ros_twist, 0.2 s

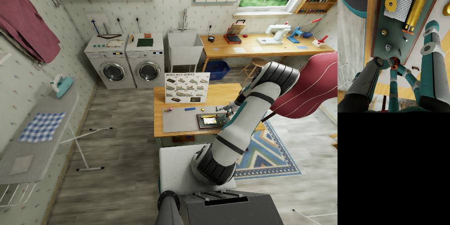R 468 -377 122, 0 0 -100, 78 -62 0, 11, tips 0 -12 146, 100 -33 140, 9 12 146, -9 11 146, -90 -29 145. Base. Camera 3 193 941, 53 -5 -84, -9 -100 1

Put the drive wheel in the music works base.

twist: {linear: {x: 0.044, y: 0.153, z: -0.010}, angular: {x: -0.04, y: 0.01, z: 0.20}}
gripper: {position: 0.000}
thumb: {thumb_x: 0.000, thumb_y: 0.000, thumb_z: 0.000}
index: {index_x: 0.000, index_y: 0.000, index_z: 0.000}
middle: {middle_x: 0.000, middle_y: 0.000, middle_z: 0.000}
ring: {ring_x: 0.000, ring_y: 0.000, ring_z: 0.000}
little: {little_x: 0.000, little_y: 0.000, little_z: 0.000}
cmd_vel: {linear: {x: 0.000, y: 0.000}, angular: {z: 0.00}}
